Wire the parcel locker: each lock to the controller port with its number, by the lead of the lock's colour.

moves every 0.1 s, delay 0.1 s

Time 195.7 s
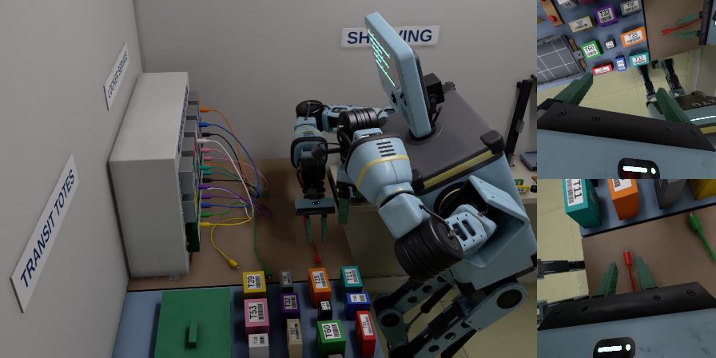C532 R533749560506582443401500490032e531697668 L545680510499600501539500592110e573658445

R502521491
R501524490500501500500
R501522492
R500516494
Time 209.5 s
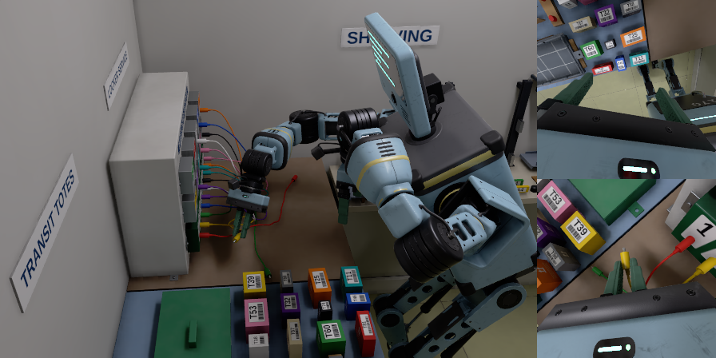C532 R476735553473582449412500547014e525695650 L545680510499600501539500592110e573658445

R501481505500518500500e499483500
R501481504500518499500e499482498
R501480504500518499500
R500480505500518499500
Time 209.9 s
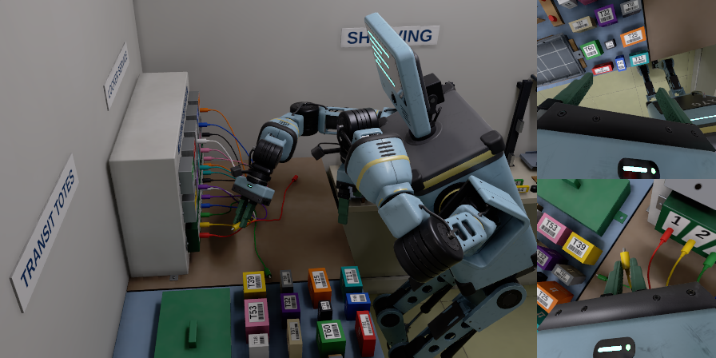C532 R476727556460582458428500569014e525688650 L545680510499600501539500592110e573658445

R499480506500518500500
R497480506500518500500
R496481506500518500500
R492483506500518499500
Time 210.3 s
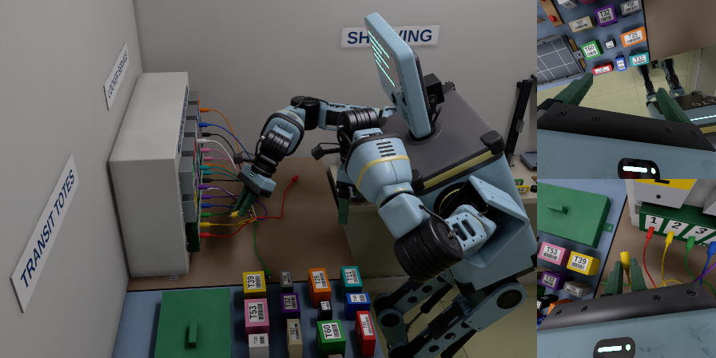C532 R475718558450581471450500586014e524682647 L545680510499600501539500592110e573658445

R488486506500518499500
R484495505501518500500
R482504503501517500500e498496480
R479508501500516500500e499498481
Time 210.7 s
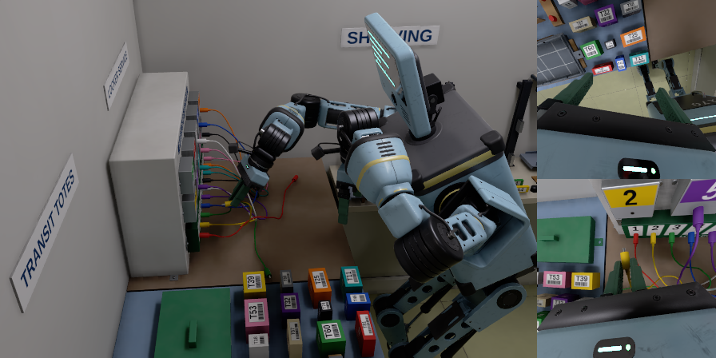C532 R469714561444582486475500597014e524679640 L545680510499600501539500592110e573658445

R478509500500514500500
R477509499500508500500
R478506499
R486502500
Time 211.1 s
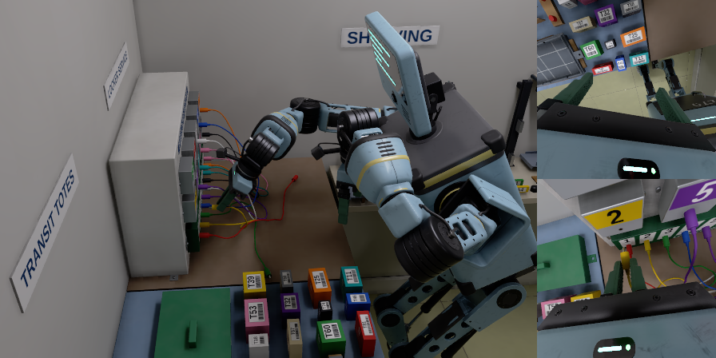C532 R459717560443582495491500600014e523680632 L545680510499600501539500592110e573658445

hold
hold
hold
hold
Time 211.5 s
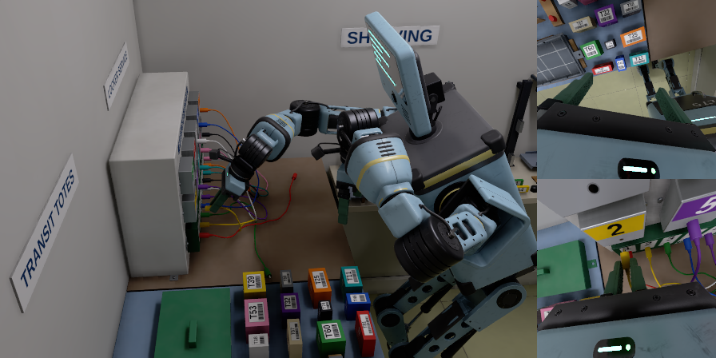C532 R457717560443582495491500600014e523680631 L545680510499600501539500592110e573658445

hold
hold
R500500499
hold
hold
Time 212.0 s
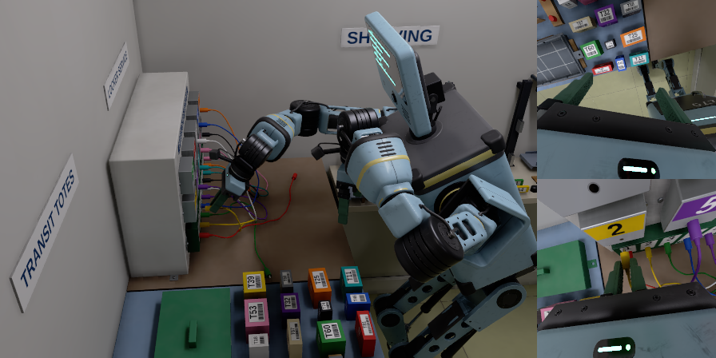C532 R457717560443582495491500600014e523680631 L545680510499600501539500592110e573658445

hold
R497500499
R494500499
R492500499
R491500499
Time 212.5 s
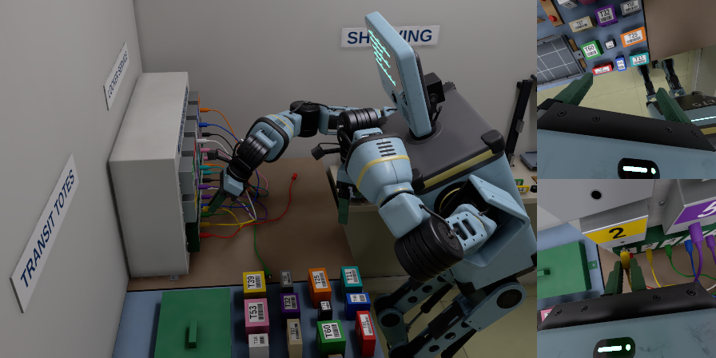C532 R455717560443582495491500600014e523681630 L545680510499600501539500592110e573658445

R490500500
R491500500
hold
hold
